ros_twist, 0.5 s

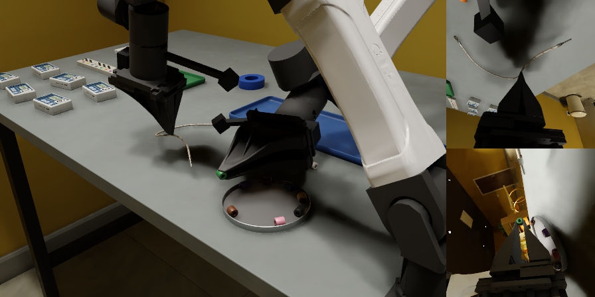R 349 284 45, -15 95 -27, -2 -28 -96, 11. L 506 246 53, 25 -4 -97, -24 97 -10, 0. Camera -32 698 358, 61 -65 -45, -75 -66 -5

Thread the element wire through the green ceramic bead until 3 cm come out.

right_twist: {linear: {x: 0.029, y: 0.004, z: 0.004}, angular: {x: 0.06, y: -0.02, z: -0.02}}
right_gripper: {position: 0.009}
left_twist: {linear: {x: -0.044, y: 0.010, z: 0.016}, angular: {x: -0.03, y: 0.02, z: -0.04}}
left_gripper: {position: 0.000}
